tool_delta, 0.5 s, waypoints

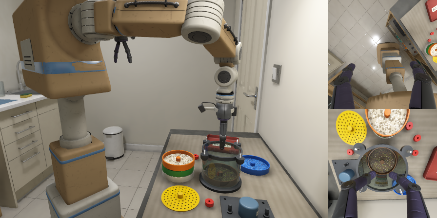R 201 304 671, 0 100 0, 24 0 97, 29, tips 0 -23 146, 0 23 147. L -222 23 1124, 0 100 0, 67 0 -75, 126, tips 0 75 146, 0 -74 147. Base. Camera 467, 0 25 97, 100 2 0

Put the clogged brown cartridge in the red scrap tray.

R499500605499500499501t500500500i500501500 L500500500 B500500500
